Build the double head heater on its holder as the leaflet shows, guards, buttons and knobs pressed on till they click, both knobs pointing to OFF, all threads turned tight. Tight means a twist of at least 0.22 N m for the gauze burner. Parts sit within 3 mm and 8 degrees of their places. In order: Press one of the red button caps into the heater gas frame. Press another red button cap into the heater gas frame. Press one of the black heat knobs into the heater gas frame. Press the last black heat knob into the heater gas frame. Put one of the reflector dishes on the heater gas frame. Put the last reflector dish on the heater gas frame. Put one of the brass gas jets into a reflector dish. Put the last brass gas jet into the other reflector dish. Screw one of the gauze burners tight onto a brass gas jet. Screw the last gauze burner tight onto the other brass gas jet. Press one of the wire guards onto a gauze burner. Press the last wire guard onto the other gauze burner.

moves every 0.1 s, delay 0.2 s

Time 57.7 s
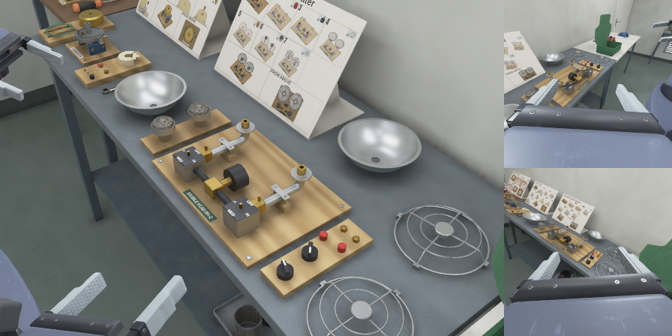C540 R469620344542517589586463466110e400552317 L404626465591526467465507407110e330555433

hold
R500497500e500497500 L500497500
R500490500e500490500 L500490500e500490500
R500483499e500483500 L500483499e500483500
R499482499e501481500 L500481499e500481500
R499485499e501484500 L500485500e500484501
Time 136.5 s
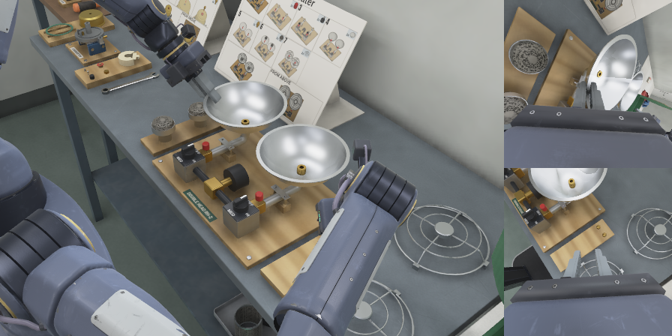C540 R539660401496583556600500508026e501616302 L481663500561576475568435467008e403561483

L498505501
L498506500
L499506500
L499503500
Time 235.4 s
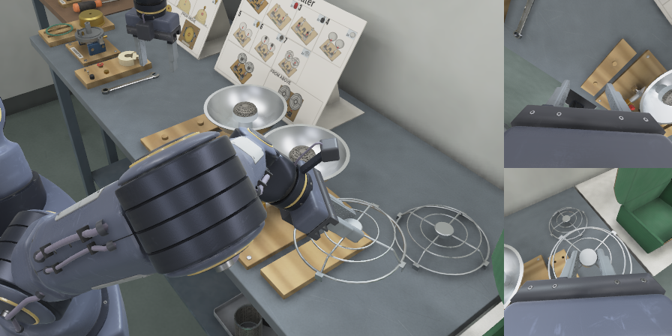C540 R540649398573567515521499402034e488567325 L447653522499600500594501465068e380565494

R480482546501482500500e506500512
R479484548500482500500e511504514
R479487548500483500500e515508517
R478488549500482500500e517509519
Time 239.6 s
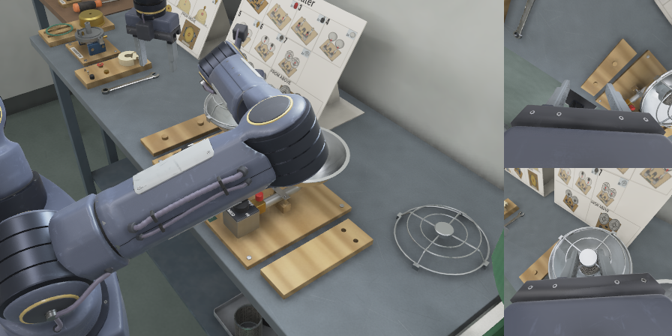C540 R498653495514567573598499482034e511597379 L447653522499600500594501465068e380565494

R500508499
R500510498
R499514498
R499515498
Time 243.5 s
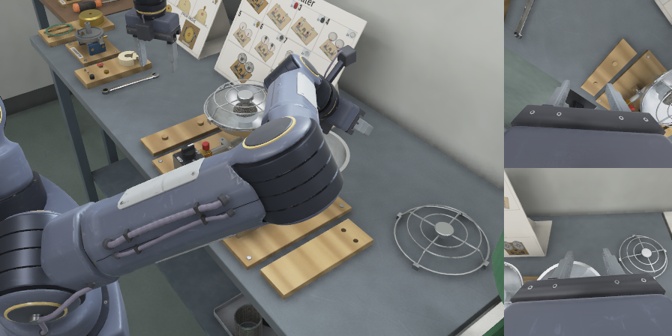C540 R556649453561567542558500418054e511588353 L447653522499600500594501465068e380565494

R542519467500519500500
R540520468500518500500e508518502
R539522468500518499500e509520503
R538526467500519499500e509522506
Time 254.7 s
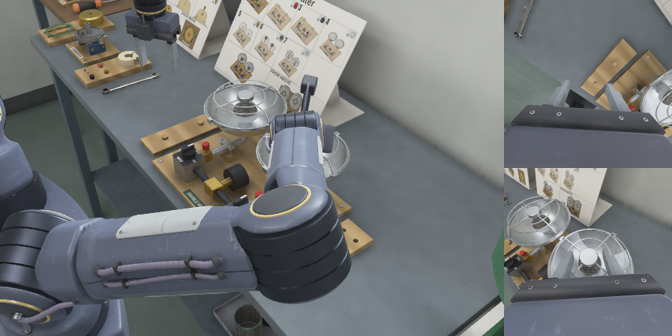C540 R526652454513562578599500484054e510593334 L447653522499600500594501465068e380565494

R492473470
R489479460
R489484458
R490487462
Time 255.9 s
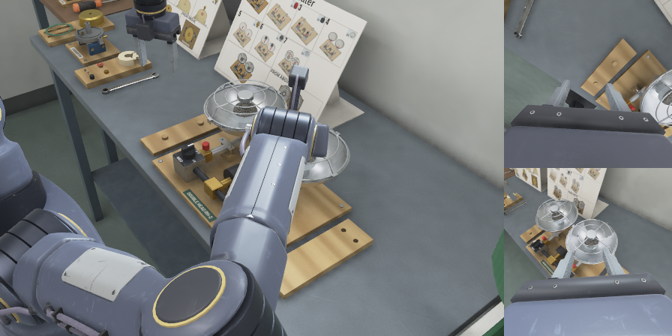C540 R519635428513562578599499484054e495589306 L447653522499600500594501465068e380565494

hold
hold
hold
hold
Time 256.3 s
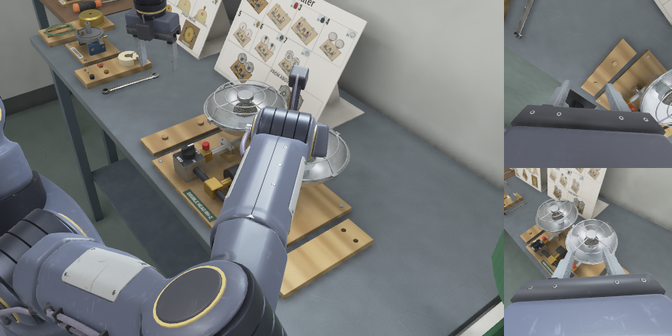C540 R519635428513562578599499484054e495589306 L447653522499600500594501465068e380565494

hold
hold
hold
hold
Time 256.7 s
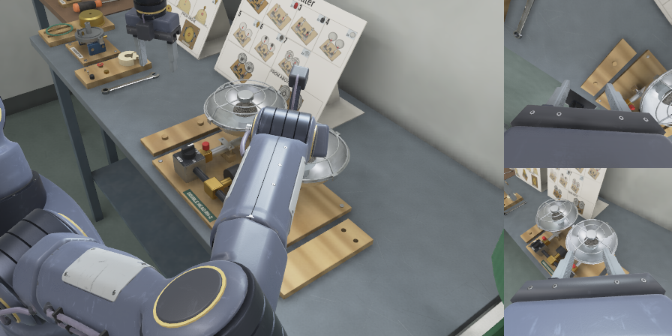C540 R519635428513562578599499484054e495589306 L447653522499600500594501465068e380565494

done
